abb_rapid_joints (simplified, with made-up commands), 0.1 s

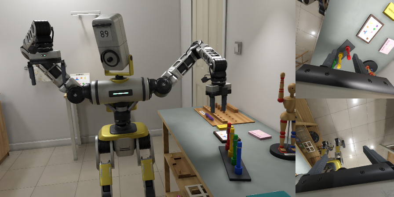R joints 8 139 27 102 -33 105 -151, 282 -289 398, 0 0 -100, 0 -100 0, 110. L joints 27 133 -30 119 -54 77 18, 260 448 206, 0 0 -100, -26 96 0, 51. Torso joints 333. Base. Camera 1336 -9 559, -96 11 -24, 13 99 -5
T_ROB_R: MoveAbsJ [7.8,138.9,26.7,101.7,-32.6,104.7,-151.2], v10, fine, tool0;
T_ROB_R: g_MoveTo 110.0;
T_ROB_L: MoveAbsJ [27.0,133.2,-29.8,118.6,-54.3,76.5,18.2], v10, fine, tool0;
T_ROB_L: g_MoveTo 51.4;
Set_torso [332.8];
Set_base [0.0,0.0,0.0];

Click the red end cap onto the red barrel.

T_ROB_R: MoveAbsJ [7.8,138.9,26.8,101.6,-32.6,104.8,-151.2], v10, fine, tool0;
T_ROB_L: MoveAbsJ [37.3,133.1,-30.6,126.6,-54.5,81.9,24.4], v500, fine, tool0;
T_ROB_L: g_MoveTo 55.4;
Set_base [-0.1,0.0,0.0];
